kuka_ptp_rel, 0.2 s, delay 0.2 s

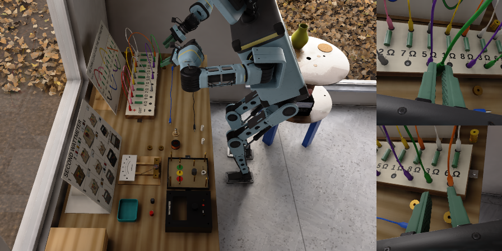R joints 105 68 -94 128 -149 44 61, 539 -236 112, 73 31 -61, 39 -92 0, 24. L joints 116 14 -99 112 -148 84 96, 544 -28 136, 77 -13 -63, -17 -99 0, 10. Torso joints 370. Base. Camera 458 1596 1420, -3 -67 -74, -100 0 4

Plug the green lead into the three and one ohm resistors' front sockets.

R: PTP_REL {A1 -0.15, A2 0.61, A3 0.62, A4 0.90, A5 -0.14, A6 1.89, A7 1.96}
L: PTP_REL {A1 -2.02, A2 -2.46, A3 -0.84, A4 -6.44, A5 -1.31, A6 -3.27, A7 -0.87}
L: GRIP(0.0)
